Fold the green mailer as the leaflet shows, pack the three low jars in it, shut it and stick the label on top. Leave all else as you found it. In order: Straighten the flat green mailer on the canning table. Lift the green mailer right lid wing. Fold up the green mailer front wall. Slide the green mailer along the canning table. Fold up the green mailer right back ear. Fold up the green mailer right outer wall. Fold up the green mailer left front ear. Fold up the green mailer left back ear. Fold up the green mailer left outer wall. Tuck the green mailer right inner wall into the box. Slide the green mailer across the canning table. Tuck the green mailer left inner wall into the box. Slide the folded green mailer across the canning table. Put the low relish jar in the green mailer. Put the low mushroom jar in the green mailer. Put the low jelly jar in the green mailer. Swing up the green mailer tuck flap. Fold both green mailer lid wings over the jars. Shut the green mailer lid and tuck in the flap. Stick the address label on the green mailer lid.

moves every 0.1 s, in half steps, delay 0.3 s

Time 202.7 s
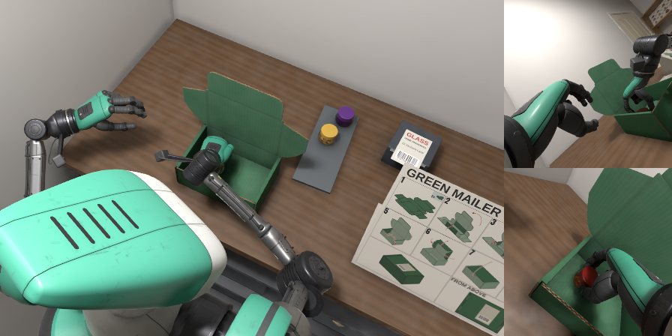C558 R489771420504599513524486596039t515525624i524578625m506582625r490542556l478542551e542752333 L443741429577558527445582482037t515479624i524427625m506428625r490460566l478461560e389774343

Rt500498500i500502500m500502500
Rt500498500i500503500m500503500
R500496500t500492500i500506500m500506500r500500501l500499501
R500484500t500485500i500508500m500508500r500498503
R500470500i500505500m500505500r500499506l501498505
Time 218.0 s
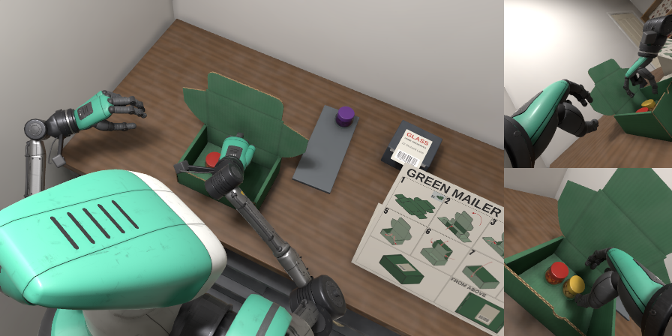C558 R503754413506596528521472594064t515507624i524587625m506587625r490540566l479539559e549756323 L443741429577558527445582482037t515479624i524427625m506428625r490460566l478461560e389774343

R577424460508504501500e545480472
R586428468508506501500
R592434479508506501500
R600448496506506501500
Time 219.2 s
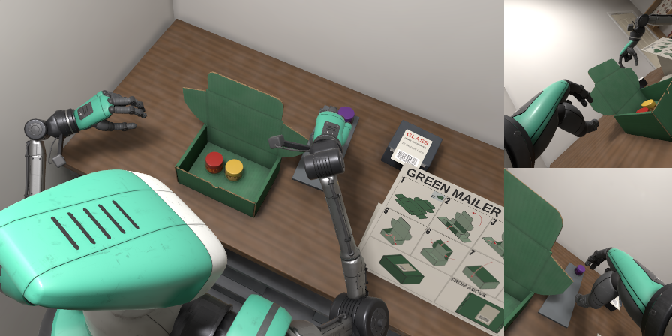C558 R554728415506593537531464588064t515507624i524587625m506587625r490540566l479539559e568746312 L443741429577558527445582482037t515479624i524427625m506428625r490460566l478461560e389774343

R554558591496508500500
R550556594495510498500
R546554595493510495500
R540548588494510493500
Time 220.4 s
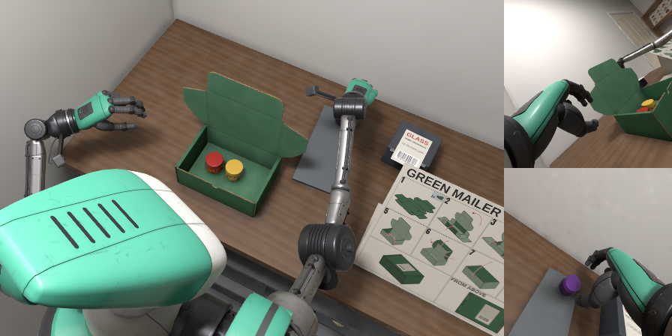C558 R581753458512596524543473586064t515507624i524587625m506587625r490540566l479539559e551728343 L443741429577558527445582482037t515479624i524427625m506428625r490460566l478461560e389774343

R491544511
R495542507
R497542501
R498538499
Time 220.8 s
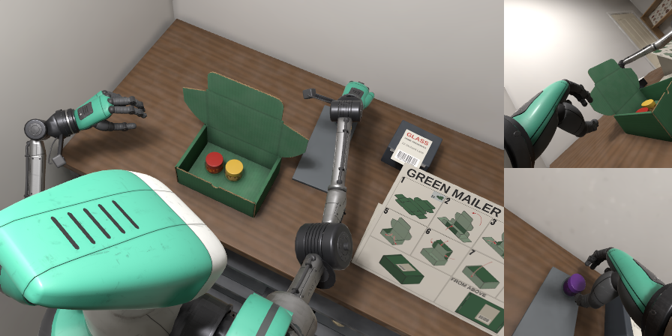C558 R580758460512596524543473586064t515507624i524587625m506587625r490540566l479539559e549729343 L443741429577558527445582482037t515479624i524427625m506428625r490460566l478461560e389774343

R498532499
R501524498
R500512500
hold
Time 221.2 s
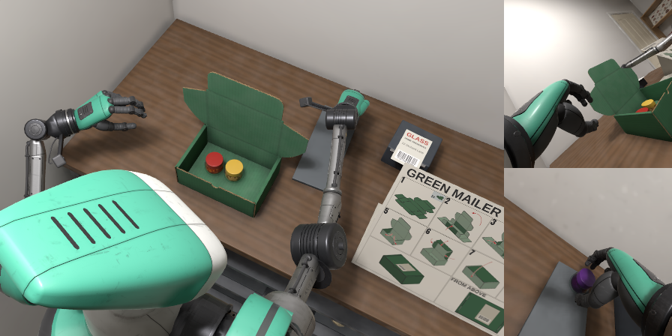C558 R580768461512596524543473586064t515507624i524587625m506587625r490540566l479539559e547731344 L443741429577558527445582482037t515479624i524427625m506428625r490460566l478461560e389774343

hold
hold
hold
hold
R501498498
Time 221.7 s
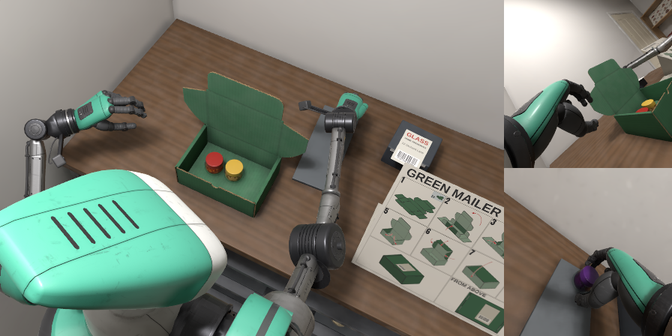C558 R580769461512596524543473586064t515507624i524587625m506587625r490540566l479539559e546731344 L443741429577558527445582482037t515479624i524427625m506428625r490460566l478461560e389774343

hold
R501500498
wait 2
Rt500503500i500497500m500497500
Rt500506500i500495500m500495500
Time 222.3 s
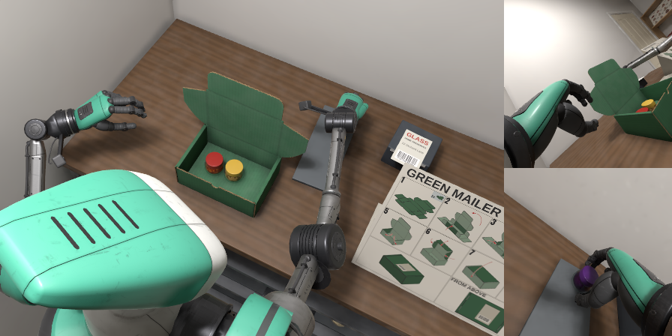C558 R580769460512596524543473586064t515507624i524587625m506587625r490540566l479539559e547731344 L443741429577558527445582482037t515479624i524427625m506428625r490460566l478461560e389774343

Ri500495500m500495500
Rt500505500i500495500m500501500
Rt500504500i500495500m500502500
Rt500504500i500495500
Rt500504500i500500499
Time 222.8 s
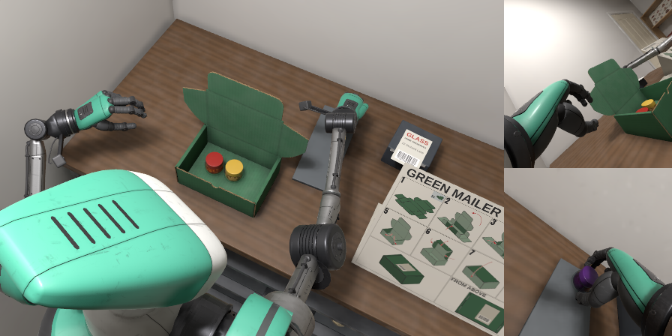C558 R580769460512596524543473586055t515512624i524582625m506583626r490540566l479539559e547731344 L443741429577558527445582482037t515479624i524427625m506428625r490460566l478461560e389774343

Rt499504500i500501500
hold
Rt500503500
Rt500503500
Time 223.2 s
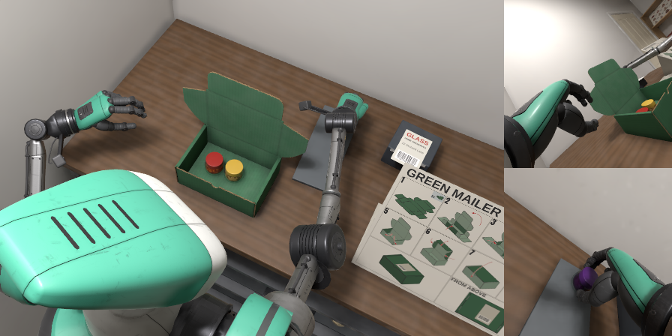C558 R580769460512596524543473586050t516517624i524578625m506585626r490540566l479539559e547731344 L443741429577558527445582482037t515479624i524427625m506428625r490460566l478461560e389774343

Rt500503500
Rt500503500
Rt500503500
Rt500501500i500498500m500498500
Rt501508498i499494499m500494499r500500498l500500499
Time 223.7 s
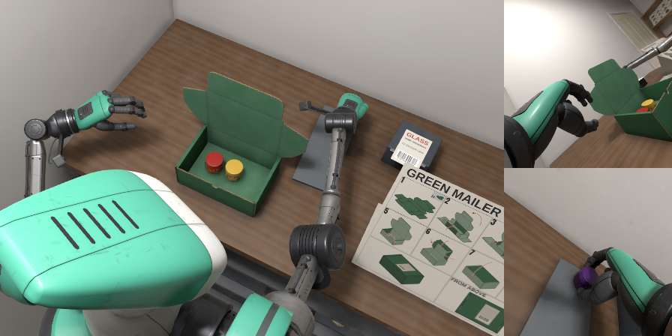C558 R580769460512596524543473586047t515521624i524580625m506585626r490540566l479539559e547731344 L443741429577558527445582482037t515479624i524427625m506428625r490460566l478461560e389774343

Rt501515497i499490499m500491499r500500497l501500497
Rt501517496i499489499m500491498
R500496500t501518496i499489499m500491499r500500497l501501497
R500478500i499489498m500491498r500500497
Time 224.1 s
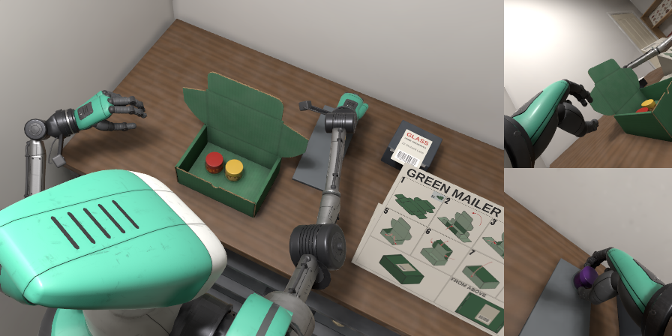C558 R580769460512596524543473586043t515523624i524579625m506583625r490540565l478539559e547731344 L443741429577558527445582482037t515479624i524427625m506428625r490460566l478461560e389774343

R497460497502498501500t501519495m500491498l500500498
R493448482504496502500r500500497l500500498e531514474
R485452460500494504500i499490499l500500498e543530458
R476458435499490506500e549544439
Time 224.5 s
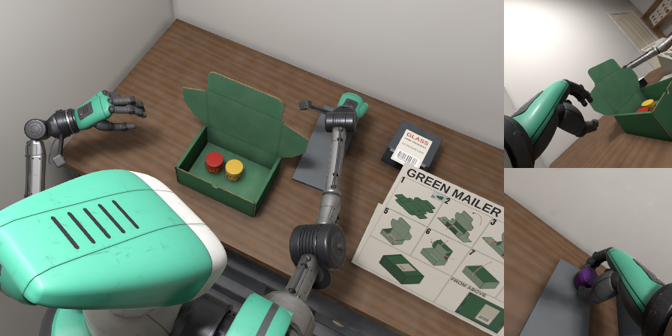C558 R580768460512596524543473586040t515524624i524577625m506581625r490540562l479540556e547731344 L443741429577558527445582482037t515479624i524427625m506428625r490460566l478461560e389774343

R467466416499486506500r500501497l500501498e551554424
R463472405499484506500
R461480400499482506500
R462482398502484505500
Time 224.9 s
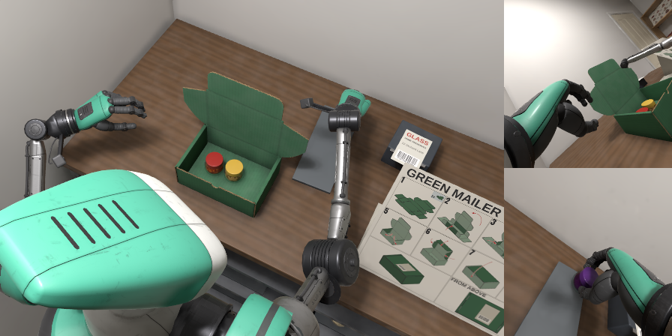C558 R577758453509596525540473588040t515524624i524576625m506581625r490540559l479540553e555737335 L443741429577558526445582482037t515479624i524427625m506428625r490460566l478461560e389774343

R461484395503486503500t502520495r500501499l500501499
R460486397502486501500
R459484399502486501500
R453482403502484501500t503520495m500492499r499502499
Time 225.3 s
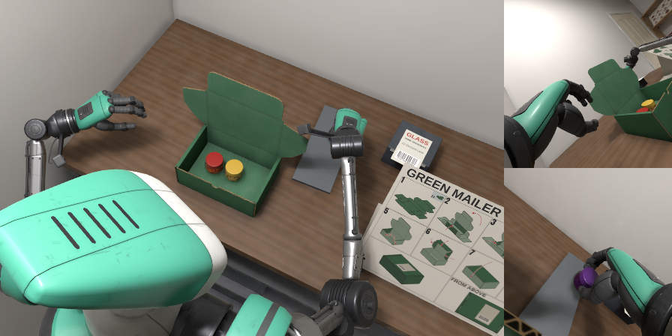C558 R569753432503596528530473591040t515524624i524576625m506581625r490541557l478541552e564747317 L443741429577558526445582482037t515479624i524427625m506428625r490460566l478461560e389774343

R445480408503484499500
R431480424503484499500
R419480445501482498500
R408484475499480497500
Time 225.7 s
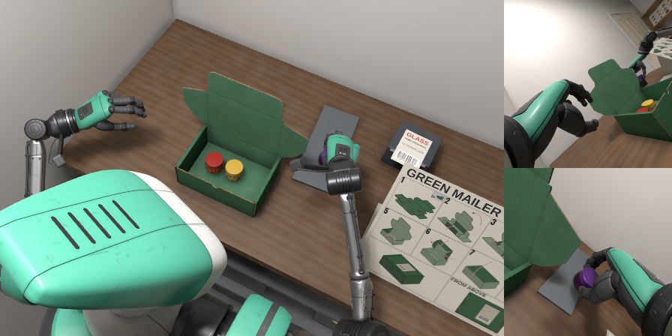C558 R559750408500595531519470593040t515524624i524576625m506581625r490543556l478542551e570752294 L443741429577558526445582482037t515479624i524427625m506428625r490460566l478461560e389774343

R402488500499480497500
R397494525497482497500
R398498538495484498500
R400502543495484496500
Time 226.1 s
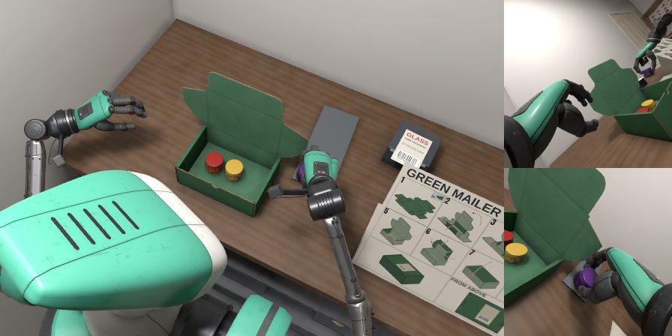C558 R541747398498595532506469595039t516524624i524576625m506581625r490543555l478542551e569753293 L443741429577558527445582482037t515479624i524427625m506428625r490460566l478461560e389774343

R408504540497484497500
R441502524499490497500
hold
hold
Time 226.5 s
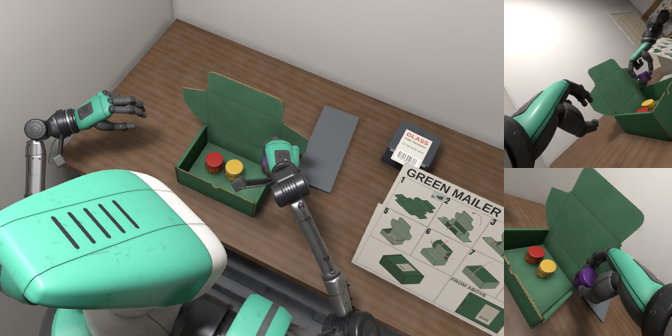C558 R520747406498596528494472596039t516524624i524576625m506581625r490543555l478542551e562754311 L443741429577558527445582482037t515479624i524427625m506428625r490460566l478461560e389774343

Rt501519494
hold
hold
R500526500
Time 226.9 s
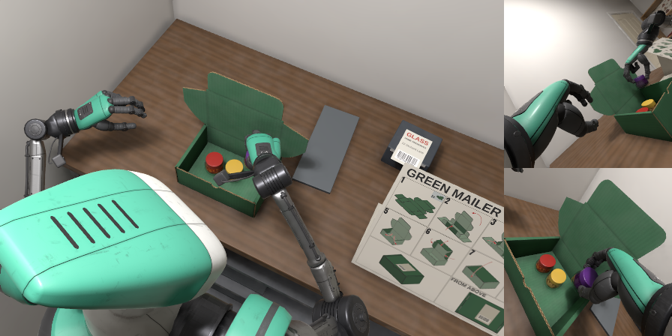C558 R515747408498596528491472596039t516524624i524576625m506581625r490543555l478542551e560755313 L443741429577558527445582482037t515479624i524427625m506428625r490460566l478461560e389774343

R501552498e503514469
R502566496
R502566496
R499564497
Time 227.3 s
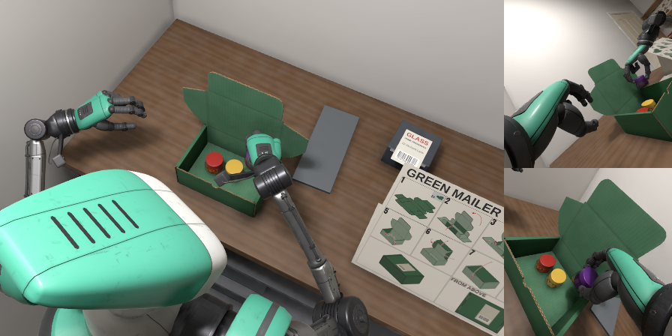C558 R515751408497596528491472596039t515524624i524576625m506581625r490543555l478542551e560756309 L443741429577558527445582482037t515479624i524427625m506428625r490460566l478461560e389774343

R499556497
R499544497
R498530499
R498520499
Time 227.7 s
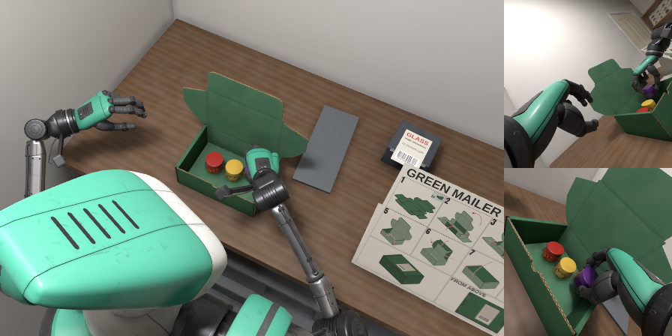C558 R515765408497596528491472596039t515524624i524576625m506581625r490543555l478542551e560760303 L443741429577558527445582482037t515479624i524427625m506428625r490460566l478461560e389774343

R500516500
R501510498
hold
hold
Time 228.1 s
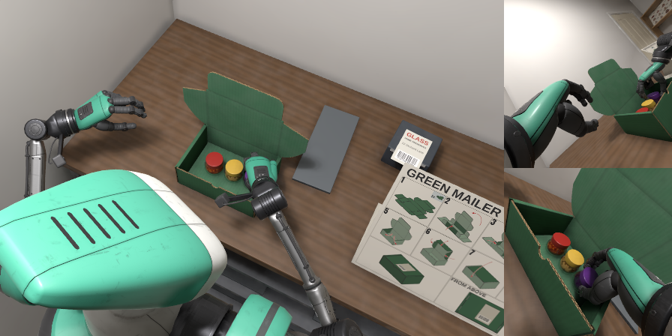C558 R515771408497596528491471595039t515524624i524576625m506581625r490543555l478542551e559761301 L443741429577558527445582482037t515479624i524427625m506428625r490460566l478461560e389774343

hold
R500500500500500500500t501518495m500491498
hold
hold
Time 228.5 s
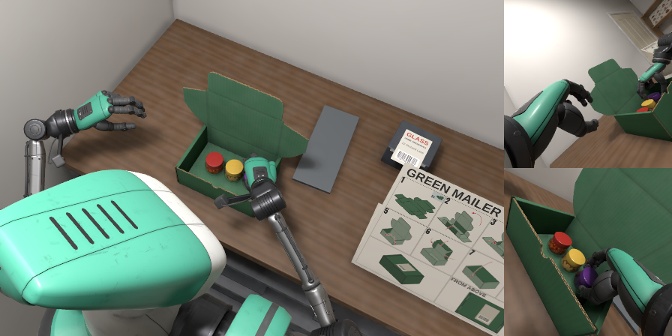C558 R515771408498596528490472595039t515525624i524576625m506581625r490543556l478542551e559761301 L442741429577558527445582482037t515479624i524427625m506428625r490460566l478461560e389774343

hold
R500498500500500500500
hold
hold
hold
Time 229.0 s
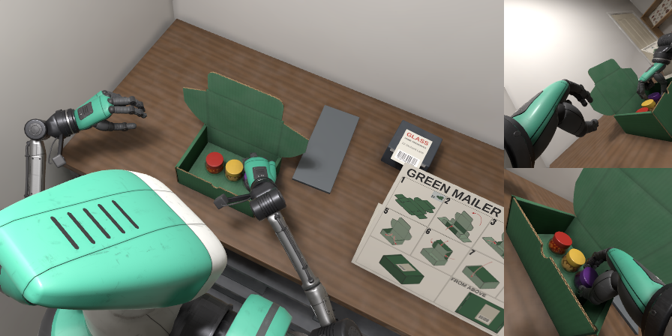C558 R515771408499596528490472595039t515525624i524576625m506581625r490543556l478542551e559761301 L443741429577558527445582482037t515479624i524427625m506428625r490460566l478461560e389774343

hold
R500500500t500508498i499495499m500496499
Rt500499500i500501500m500500501
Rm500501500
Rt500499500i500502500m500502500
Rt500498500i500502500m500502499
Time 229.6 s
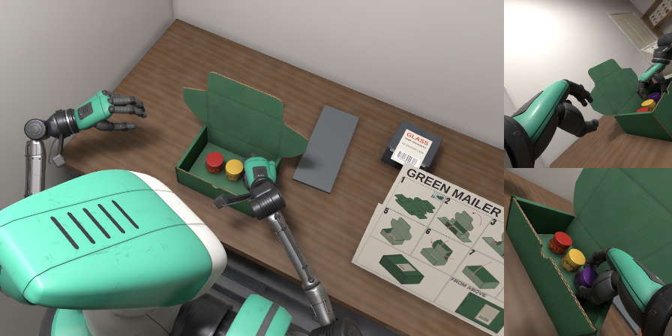C558 R515771408499596528490472595040t515524624i524577625m506581625r490543555l478542551e559761301 L443741429577558527445582482037t515479624i524427625m506428625r490460566l478461560e389774343

Rt500497500i500503500m500503500
Rt500487500i500508500m500508500r500499502l500499502
Rt500486500i500508500m500508500r500498506l501498507
Ri500505500m500504500r500498504l501498506
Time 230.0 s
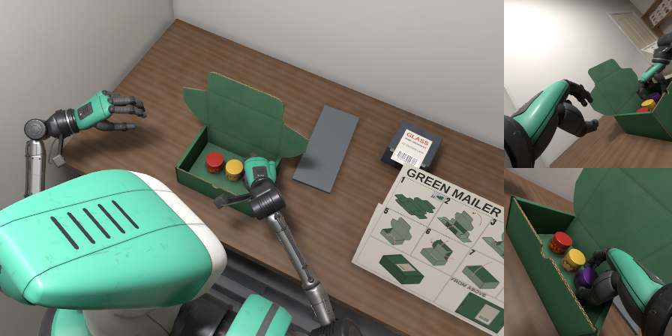C558 R515771408499596528490472595045t515522624i524579626m506584625r490543555l478542551e559761301 L443741429577558527445582482037t515479624i524427625m506428625r490460566l478461560e389774343

Rt500495500m500499500r500498506l501497505
Rm500497500r500499505l501499505
Rm500496500
Rl500500504
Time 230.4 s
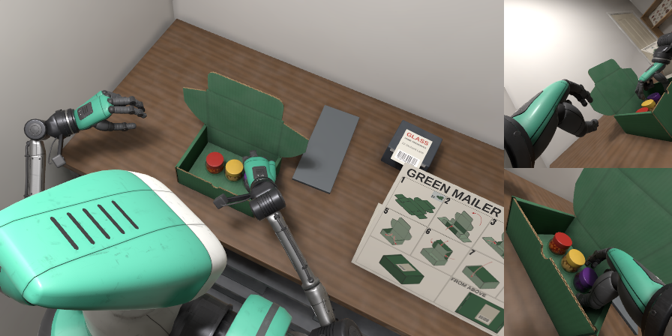C558 R514771408499596528490472595066t515508624i524587626m506591625r490541561l479540556e559761301 L443741429577558527445582482037t515479624i524427625m506428625r490460566l478461560e389774343

Rr500500501l500501504
R503506499
R505508498500500504500
R505504498
R504500500498500504500
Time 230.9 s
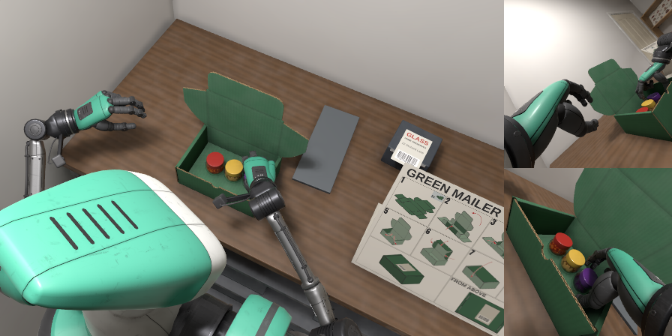C558 R514771408499596528490472595065t515507624i524587626m506587625r490540566l479539561e559761301 L443741429577558527445582482037t515479624i524427625m506428625r490460566l478461560e389774343

R504486502l499500501
R504470502
R500454500l500500499
R500442500
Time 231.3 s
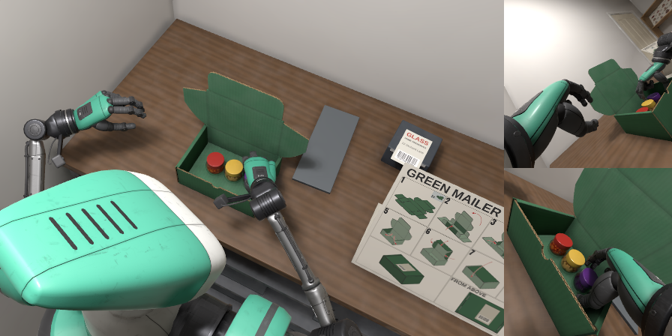C558 R515770408498596528490472596065t515507624i524587626m506587625r490541566l479539561e559761301 L442741429577558527445582482037t515479624i524427625m506428625r490460566l478461560e389774343

R500434500
R499430502l500500499
R499448502
R500476500
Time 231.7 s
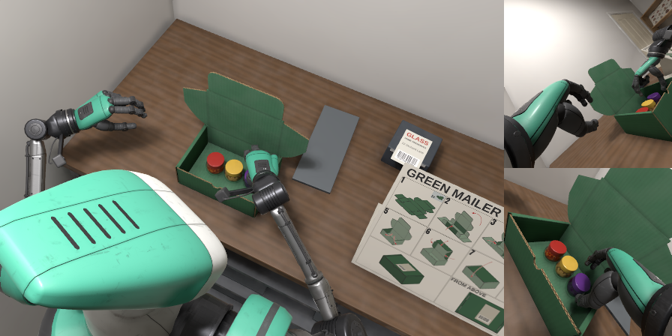C558 R515762407497596528491472595065t515507624i524587626m506587625r490540566l479539561e560759304 L443741429577558527445582482037t515479624i524427625m506428625r490460566l478461560e389774343

hold
hold
hold
hold
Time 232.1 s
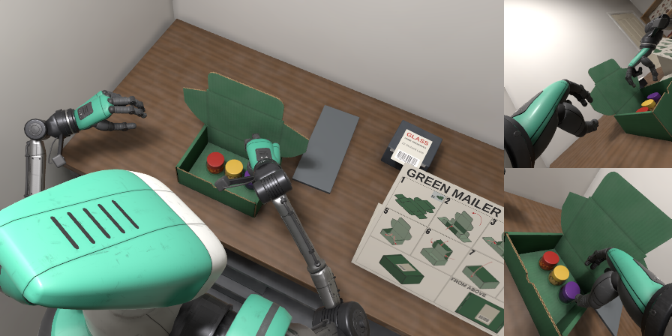C558 R515751407497596528490472595065t515507624i524587626m506587625r490540566l478539560e560756310 L443741429577558527445582482037t515479624i524427625m506428625r490460566l478461560e389774343

hold
hold
R500502500
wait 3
R500490500 L500492500
R500474500e489484500 L499476497501500498500e503482499
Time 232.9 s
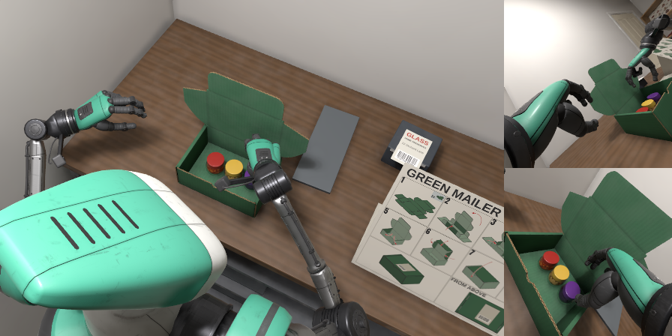C558 R515752408497596528490472595065t515507624i524587626m506587625r490540566l478539560e560756309 L443741429577558527445582482037t515479624i524427625m506428625r490460566l478461560e389774343

R500458500e481470494 L499458497e503462497
R499446497e480458491 L499448497e503450499
R497452497e482460492 L499452497e500452500
R500458500e484462493 L500458500e498454499
R501472503e483466488 L501472503e501456494
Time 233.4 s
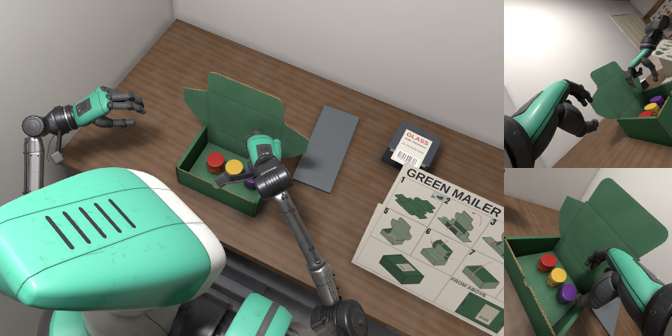C558 R515746408497596528490472595065t515507624i524587626m506587625r490540566l478539560e559753310 L443736429578557527446582482037t515479624i524427625m506428625r490460566l478461560e390770343

Re486480487 L501488503e501472494
R500500500
L500502500
R502500501
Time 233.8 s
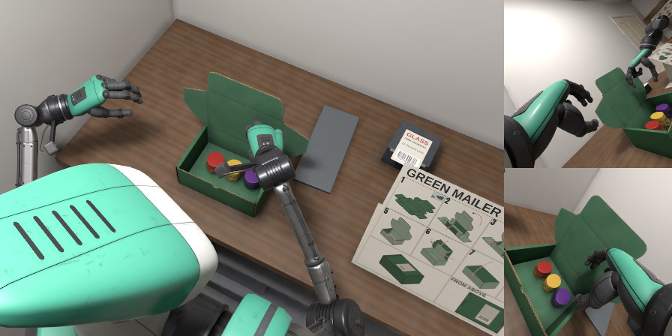C558 R515737408497596528490472595065t515507624i524587626m506587625r490540566l478539560e554743307 L443727429578557527446582482037t515479624i524427625m506428625r490460566l478461560e390759342

hold
R498494499500502500500t500503501i499499500m500498500 L500498500
R490466498503512499500t500508501i499493500m500493500
R478430499505522498500t500512500i500489500m500488500
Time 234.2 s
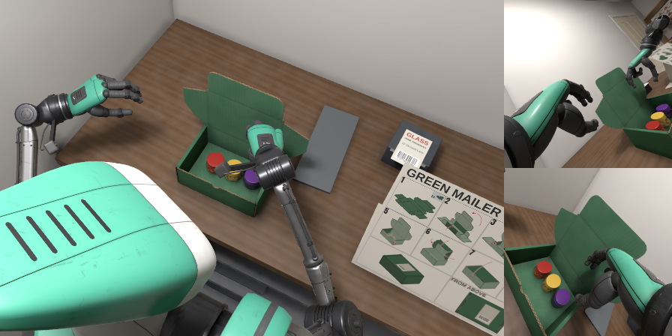C558 R515738408497596528490472596065t515507624i524587626m506587625r490540566l478539560e554744307 L443727429578557527446582482037t515479624i524427625m506428625r490460566l478461560e390759342

R473410506508528497500t500510500i500489500m500488500
R475406513508530497500t500500499i500499500m500499500
R480408522505530498500t500507499i500496499m500496499r500500499l501500498e476446584
R486410531503530499500t500502500i500496500m500498500r500500501l500500499e497416582
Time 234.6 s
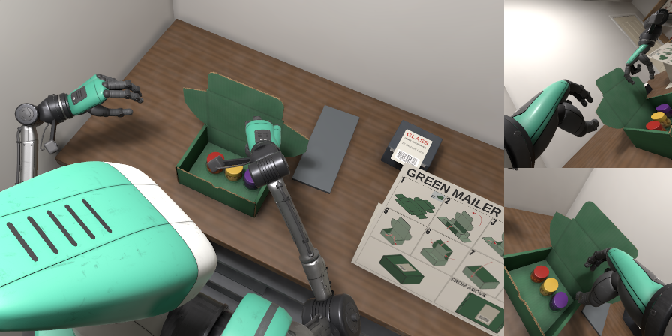C558 R513731407500595530498470595051t515514625i523581626m506580626r490540566l478539560e552742312 L443727429578557527446582482037t515479624i524427625m506428625r490460566l478461560e390759342

R493418545503530499500t500503500r500500501e511396575
R500428559503530499500t500505499i500497499m500497499r501500500e509388563
R510446572502530501500t500501500i500499500m500499500r501500500e503390552
R515460581501528503500t500499500i500501500r499500500e495396541
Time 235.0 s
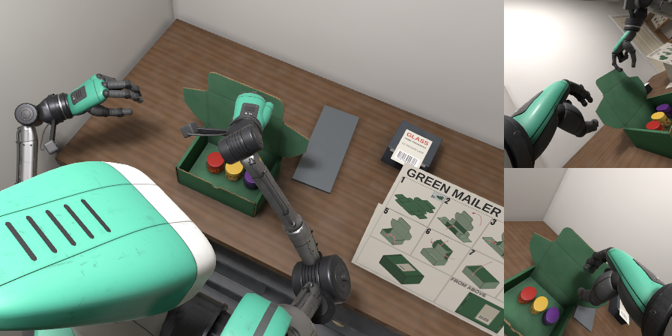C558 R508709413509594533522466591037t515521624i524573625m506573625r490540566l479539559e549725333 L443727429578557527446582482037t515479624i524427625m506428625r490460566l478461560e390759342

R514478558501520503500r499500500e494434524
hold
R501500503
hold
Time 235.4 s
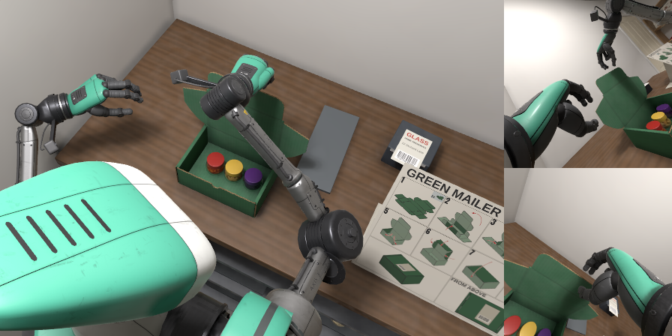C558 R510698428516594531541465584035t515522624i524572625m506572625r490540566l478539559e548704342 L443727429578557527446582482037t515479624i524427625m506428625r490460566l478461560e390759342

hold
Re490514502
Re478532506
Re469540506
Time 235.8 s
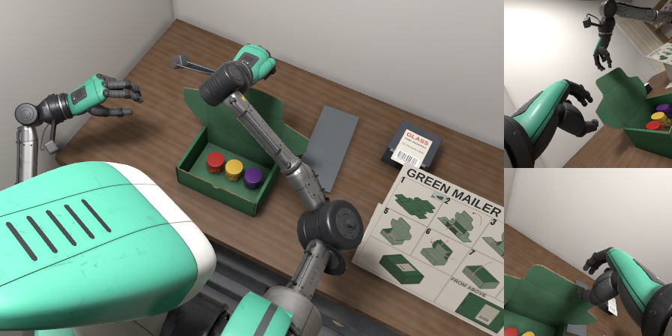C558 R511698429516594531542465584036t515521624i524573625m506572625r490540566l478539559e548704342 L443727429578557527446582482037t515479624i524427625m506428625r490460566l478461560e390759342

Re474532504
hold
hold
hold
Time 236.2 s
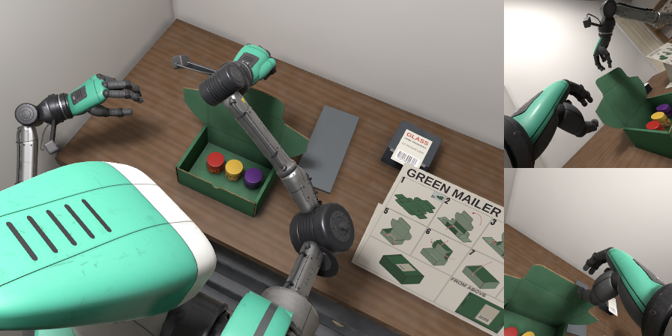C558 R511698429515594531542465584036t515521624i524573625m506572625r490540566l478539559e544709343 L443727429578557527446582482037t515479624i524427625m506428625r490460566l478461560e390759342

R500506500t500502500i500498500m500497500
R500512500t500504500i500495500m500495500e511498496
R500516500m500495500e516494494
R500514500t500504500i500495500m500495500e514494493
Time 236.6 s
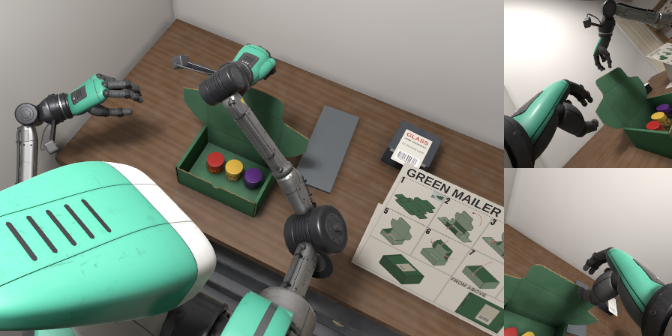C558 R511698429516594531542465584036t515521624i524572625m506572625r490540566l478539559e542711343 L443727429578557527446582482037t515479624i524427625m506428625r490460566l478461560e390759342

R500514500t500503500i500495500m500495500e511496494
R501516498t500503500i500495500m500495500e511498494
R501516498t500503500i500495500m500495500e513498495
R500514500t500503500i500495500m500495500e511496496
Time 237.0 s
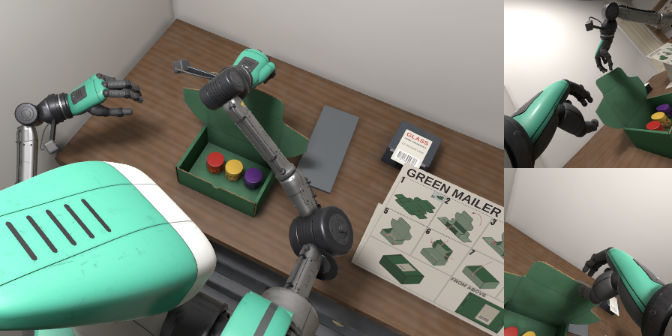C558 R511702429516594531542465584024t515526624i524566625m506565625r490540566l478539559e545710341 L443727429578557527446582482037t515479624i524427625m506428625r490460566l478461560e390759342

R500514500t500504500i500495500m500495500e506500496
R500514500t500504500i500495500m500495500
R500514500t500504500i500495500m500495500
R500514500t500504500i500495500m500495500
